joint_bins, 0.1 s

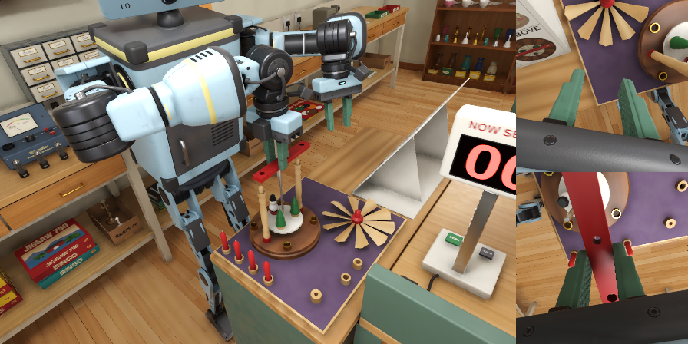R joints 109 21 -89 95 100 -94 -19, 435 -58 279, 1 1 -100, 100 6 1, 23. L joints 95 42 -72 111 87 -99 41, 437 173 274, 16 -8 -98, -45 -89 0, 36. Torso joints 515. Base. Camera 846 -459 665, -63 52 -58, 69 71 -10

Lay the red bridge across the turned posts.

127 127 128 133 128 129 134 0 128 128 128 128 128 128 128 83 128 128 128 128
